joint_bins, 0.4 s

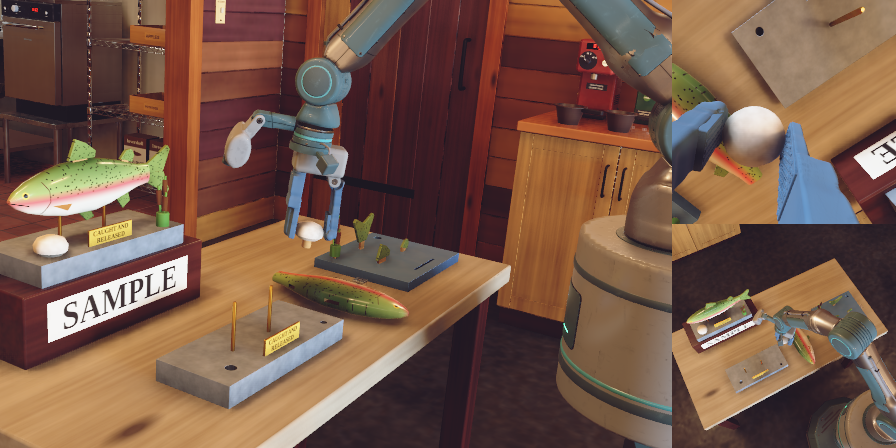R joints -3 41 100 5 32 64, 623 46 161, 11 5 -99, 90 42 12, 48. Torso joints 270. Base. Camera 218 1286 547, 25 -93 -27, -96 -28 8

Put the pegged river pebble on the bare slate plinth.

95 131 120 121 126 165 110 128 128 128 128
